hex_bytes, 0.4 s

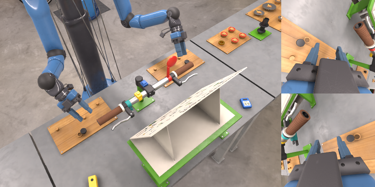R -314 837 536, 61 72 -34, -78 48 -40, 53. L 183 838 923, 21 73 -65, -51 -48 -71, 53. Base. Camera 973, -5 79 61, 100 6 0

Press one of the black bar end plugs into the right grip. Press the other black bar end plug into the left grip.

79C91178151C7F15FA7027BF694764B208579C0702800800800
